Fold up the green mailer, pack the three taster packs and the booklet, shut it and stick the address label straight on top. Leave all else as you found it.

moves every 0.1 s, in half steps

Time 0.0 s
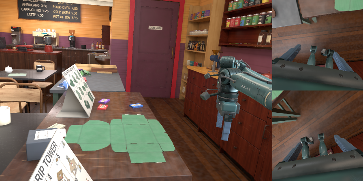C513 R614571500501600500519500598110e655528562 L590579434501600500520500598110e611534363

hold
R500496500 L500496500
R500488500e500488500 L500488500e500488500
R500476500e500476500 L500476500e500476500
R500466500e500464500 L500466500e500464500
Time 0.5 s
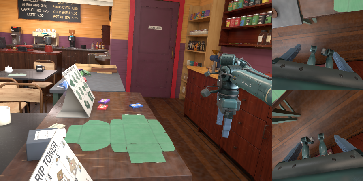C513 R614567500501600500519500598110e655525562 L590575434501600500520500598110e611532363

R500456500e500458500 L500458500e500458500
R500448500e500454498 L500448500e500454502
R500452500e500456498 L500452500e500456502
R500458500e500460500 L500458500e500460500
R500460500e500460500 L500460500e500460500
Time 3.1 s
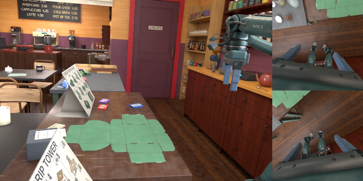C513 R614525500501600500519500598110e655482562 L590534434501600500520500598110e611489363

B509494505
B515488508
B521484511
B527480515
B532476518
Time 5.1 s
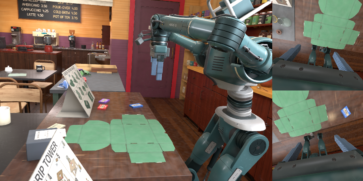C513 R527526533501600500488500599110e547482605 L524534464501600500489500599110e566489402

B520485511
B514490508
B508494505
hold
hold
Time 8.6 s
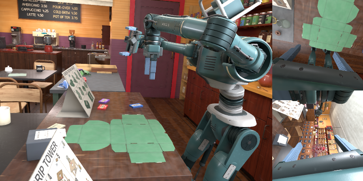C513 R487500494458504409510401491110e537500614 L518534465501600500486500599110e561489404

R431622554494560394500
R450628564493562397500
R468626572494566401500
R485622580495570404500
R504614581494572411500
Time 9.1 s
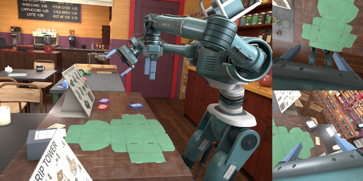C513 R475534511439553440425436519110e537506614 L518534465501600500486500599110e561489404

R518602580496574417500
R528586578498572424500
R537574573500568434500
R542562568504564443500
R544548561506562449500
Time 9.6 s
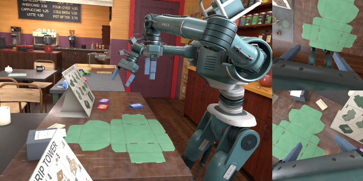C513 R483556531461588473430491571110e537509614 L518534465501600500486500599110e561489404

R545538555507556455500
R545530549509550461500
R542524543510544467500
R538518536511538470500
R532512531510534475500
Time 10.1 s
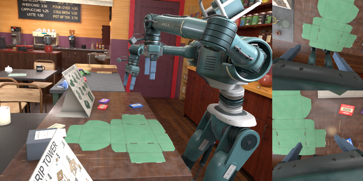C513 R494564544487599493468503595110e537509615 L518534465501600500486500599110e561489404

R529508526508528482500
R523504519507520486500e503510503
R518502514505514488500
R508502508504508493500
R503502503503504497500
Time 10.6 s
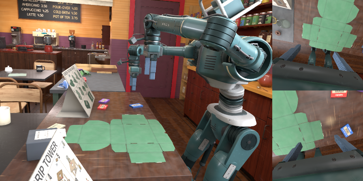C513 R500566548500600500485500599110e537511615 L518534465501600500486500599110e561489404

hold
hold
R498502500500500500460 L497506497500500500460
R489518499500500500460 L488542476500500500460
R479534497500500500460 L476584452500500500460
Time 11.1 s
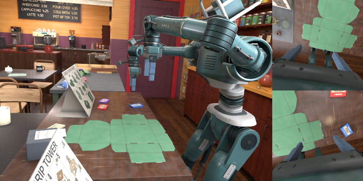C513 R499567549500600500486500599100e537511614 L517537463501600500486500599100e562491403

R472542495500498500460 L469604442500500500460
R472544497500498500460 L469604440500500500460
R472542497498500500460 L469602442500498502460
R474542496498500500467 L469602442499498502467e509542487
R472542497 L469604440e506536492
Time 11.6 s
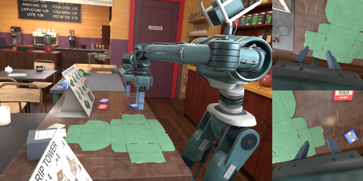C513 R492579547500600499486501599055e534517610 L509565448501600500486500599055e565504398

R472544497 L469602442
R470548497 L468602446
R468556496e489520472 L464604453
R462574495e486526462 L459606467
R459584494 L459598483
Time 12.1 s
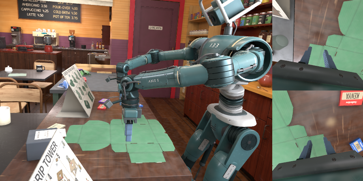C513 R483594546500600499486501599040e531523603 L499594435500600500486500599040e562516400

R472560497 L472562495
R489524499 L487524499
R498502499500500502500
hold
R500500500
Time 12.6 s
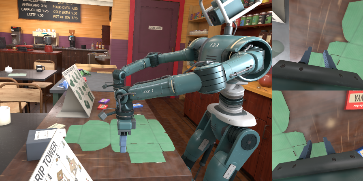C513 R479602545500600500486500599040e530527598 L496602434500600500486500599040e560521404

hold
R500502500 L500502502
R499518494 L499520502
R495534489 L497540505
R494542485 L497548505
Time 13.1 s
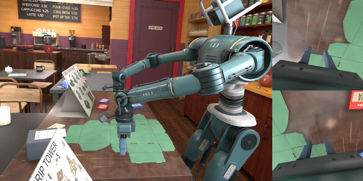C513 R479605544500600500486500599040e530529596 L495606434500600500486500599040e559523405

R496542484 L497546505
R500532490 L499534504
R499520496 L500520502
R500510498 L500510500
R500508498 L499508502
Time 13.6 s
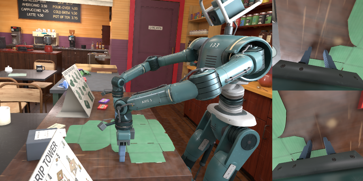C513 R479612542500600499486501599039e530532592 L495613435499600500486500599039e558527407

R500506494 L498506507
R501506487 L497506513
R501504481 L496504517
R502504477 L495504522
R501504481 L497504521
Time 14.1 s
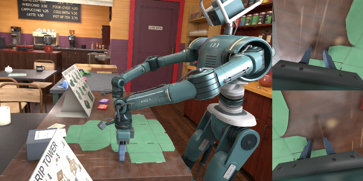C513 R479612540500600500486500599039e529533591 L495613437500600499486500599038e557527408

R502504485 L498502517
R501502487 L498504515
hold
hold
R503486487 L498486517
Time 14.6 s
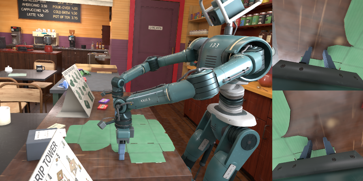C513 R479612539500600501486499599038e529533590 L495613438500600499485501599037e557527409

R502470483 L499468519
R502456477 L496456524
R505454470 L497456528
R506462466 L496462534
R506468466 L494468534
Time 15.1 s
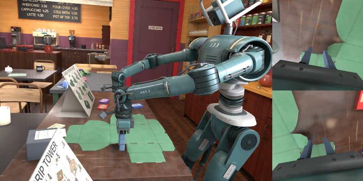C513 R479602536500600501486499599037e528529590 L494603441500600498485502599037e557523408

R506472474496500499500 L496472526506502500500
R503480489491500498500 L500478510508502500500
R500498515485500498500 L504498484515500502500
R497516528476500496500 L505516472524500504500
R499534504474500496500 L500532494526500504500
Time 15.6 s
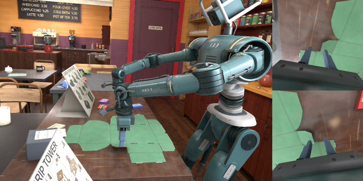C513 R479599537502600490486510599040e530529595 L494600441499600510486490598040e560523404

R503544472477500498500 L495542528524500504500
R507544461481498497500 L493544539519500503500
R505538470485500498500 L495538530515500502500e493524514
R504522476 L496522524509500502500e494510510
R503508481496500501500e496500491 L497508519
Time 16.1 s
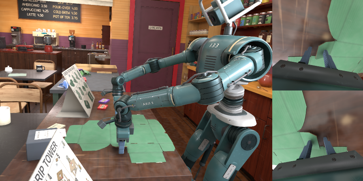C513 R480609529504597475487526596040e531536593 L493610448497597526486474596040e560530406

R503498479 L497496519
R502488477 L497488521
R503474479494500500500 L497474521506500500500
R503460479485500498500 L495460522515500502500
R504456468479500497500 L495456530521500503500
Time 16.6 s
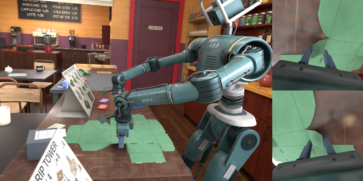C513 R481604524504595469486531594040e531534593 L492605453496595530486469594040e560529406

R506460459476500496500 L496458540524502504500
R509468452478500495500 L493468547521500503500
R508480451483500496500 L492478549517500504500
R508490451489500499500 L492490549511500501500
R506500451 L492500549
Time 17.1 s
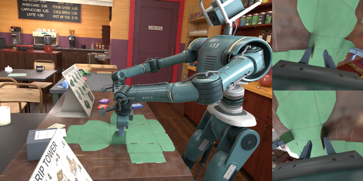C513 R483596512507588454488547587040e531536591 L491597465493589546487454588040e560530407

R507510453 L491510548e480502526
R505518455 L493518545
R505524462 L495524536
R505528470 L495526530
R503528479 L496528524
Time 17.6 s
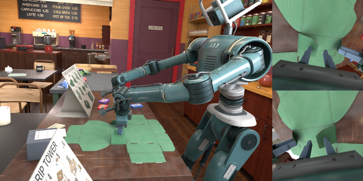C513 R484601501507588453488547587040e530539582 L489602476494588546487453588040e555532414

R502526485e500506484 L498526517
R501520489 L498520509
R501512496 L499512504
hold
R500498502 L500498498
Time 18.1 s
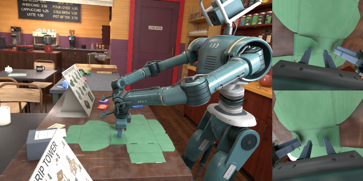C513 R485605498507588453488547587040e530540580 L489606479493589546487453588040e554535416

R499478513 L503478487
R497460528 L505460472
R493458545 L507458455
R491466554502500500500 L509466444498500500500
R491470554515500502500 L507472447487500497500e508466475
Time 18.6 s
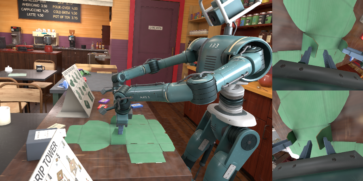C513 R483597507507589454488547588040e530536588 L490598470493589546487454588040e558531409

R494470549528500503500 L509472454474500496500
R504474549532500504500 L518474456468500496500
R515482554530500505500e495462522 L534482454468500494500
R538490563528500505500 L556490451472500495500
R557496570526500504500 L577498452474500496500
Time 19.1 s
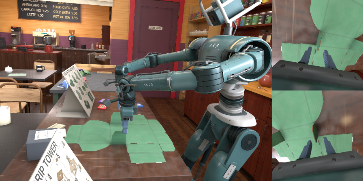C513 R487591522503598479486522597040e529527595 L497592457497598521486479597040e560521404

R570502573525500502500 L589502451476500496500
R572504573523500502500 L589502453476500496500
R573508568519500503500 L591510459480500495500e546486462
R577516561517500502500 L593518467484500496500e545490466
R582526550 L591526477491500498500e550498467
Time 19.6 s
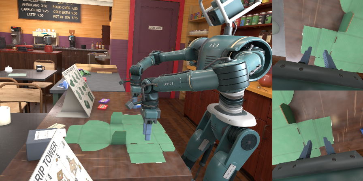C513 R506593540499600498486502599040e536524610 L522594445499600502486498599040e572517392

R584534541 L591534486e550506471
R585538536 L591538492
R582542531e532510535 L587542495
R559546522 L565546496
R534546514 L538546497
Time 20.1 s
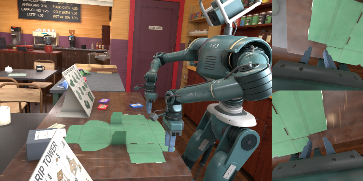C513 R527604549499600499486500599040e544527620 L544604442499600500486500599040e585520386

R514532507 L514532499
R503512503 L504514499
R500502500
hold
hold
R500506500 L500506500
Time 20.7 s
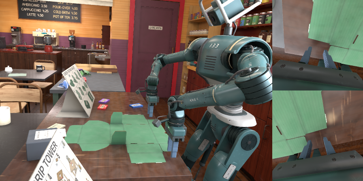C513 R529608550500600500486500599040e545529621 L546609442500600500486500599040e585521386

R500518502 L500518502
R500526502502498500500 L502524501
R500522500 L500522502
R501514496500500500500 L499514504
R502510491 L499510511
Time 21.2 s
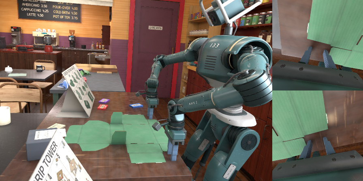C513 R529612550500600500485500599038e545531620 L546613442500600500486500599039e584523386

R503506487 L498508515
R503504481 L497504521
R503504479 L496504524500500500500
R503502481 L496502517
L497502513
